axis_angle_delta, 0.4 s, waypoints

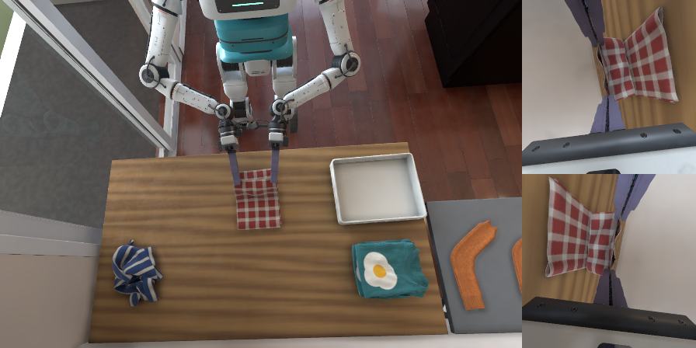R 650 -85 901, 93 11 -34, 34 5 94, 3. L 649 51 902, 93 -12 -35, -34 4 -94, 3. Base. Camera 943 62 1899, -30 -6 -95, 4 100 -7

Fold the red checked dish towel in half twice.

right position: -2.6 0.0 -2.9; rotation: -0.25 0.86 0.44 0.1; gripper: 0.4
left position: -2.5 0.0 -2.9; rotation: 0.61 0.32 0.72 0.1; gripper: 0.4
base: 0.0 0.0 0.0
